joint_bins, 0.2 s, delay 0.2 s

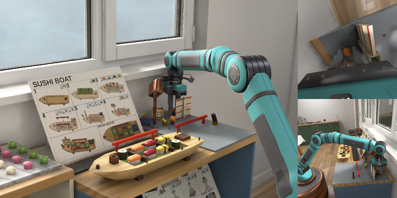R joints 17 39 60 0 80 -107, 980 -280 37, 0 0 -100, -100 0 0, 32. Camera -448 1062 596, 74 -62 -25, -64 -77 2

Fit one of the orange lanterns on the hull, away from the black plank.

128 128 128 128 128 128 62
